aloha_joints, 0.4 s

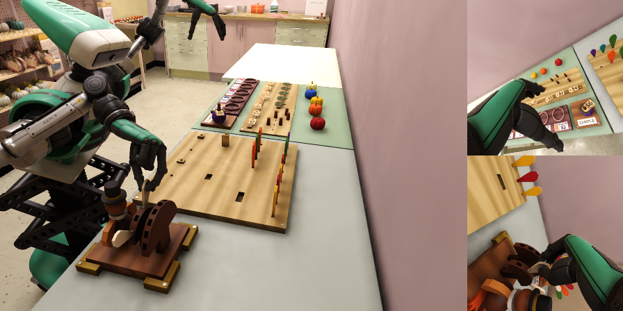R joints 113 102 -61 136 57 -96 19, 435 -469 135, 1 -64 -77, 99 -11 11, 1, tips 14 40 124, 23 56 125, 6 56 125, -10 43 56, -22 42 50. L joints 155 47 -82 91 95 -104 45, 519 197 312, 0 0 -100, -100 0 0, 96, tips 15 12 123, 21 -106 124, 4 -106 125, -13 -107 122, -28 -104 102. Torso joints 86. Base. Camera 600 -956 502, 2 86 -52, 100 -1 2
[2.708, 0.822, -1.423, 1.589, 1.663, -1.809, 0.785, 1.00, 0.015, 0.012, 0.123, 0.021, -0.106, 0.124, 0.004, -0.106, 0.125, -0.013, -0.107, 0.122, -0.028, -0.104, 0.102, 1.975, 1.776, -1.057, 2.379, 0.997, -1.676, 0.333, 0.01, 0.014, 0.040, 0.124, 0.023, 0.056, 0.125, 0.006, 0.056, 0.125, -0.010, 0.043, 0.056, -0.022, 0.042, 0.050, 0.086, 0.000, 0.000, 0.000]

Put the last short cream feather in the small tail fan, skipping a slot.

[2.709, 0.821, -1.423, 1.588, 1.663, -1.809, 0.785, 1.00, 0.015, 0.012, 0.123, 0.021, -0.106, 0.124, 0.004, -0.106, 0.125, -0.013, -0.107, 0.122, -0.028, -0.104, 0.102, 1.994, 1.809, -1.052, 2.356, 1.057, -1.634, 0.346, 0.00, 0.015, 0.044, 0.123, 0.023, 0.054, 0.124, 0.006, 0.054, 0.124, -0.011, 0.042, 0.056, -0.022, 0.042, 0.051, 0.086, 0.000, 0.000, 0.000]
